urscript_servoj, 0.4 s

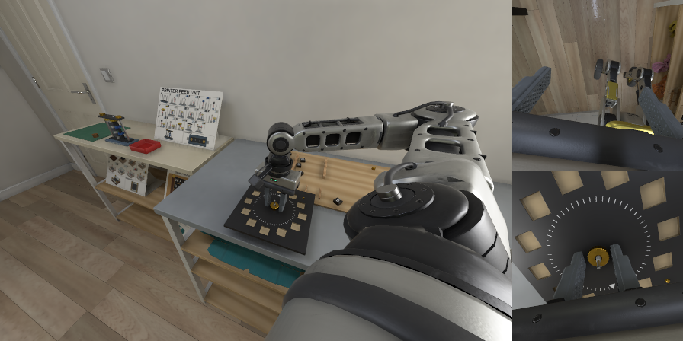R joints 49 96 -56 129 89 -82 112, 294 -374 58, 0 0 -100, 98 21 0, 33. L joints 135 59 -100 103 121 -112 49, 360 280 317, 0 0 -100, 0 -100 0, 110. Torso joints 374. Base. Head -49 34. Camera 98 -66 426, 54 -62 -57, -75 -66 0
servoj([0.8530, 1.6692, -0.9732, 2.2492, 1.5502, -1.4367, 1.9601]) # right
rq_move(179) # right
servoj([2.3644, 1.0219, -1.7494, 1.8036, 2.1041, -1.9559, 0.8510]) # left
rq_move(0) # left
set_torso([0.374])
set_base([0.000, 0.000, 0.0000])
set_head([-0.8510, 0.6007])

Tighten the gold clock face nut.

servoj([0.8267, 1.6685, -0.9480, 2.2485, 1.5510, -1.4377, 1.0375]) # right
set_base([0.000, 0.000, 0.0001])
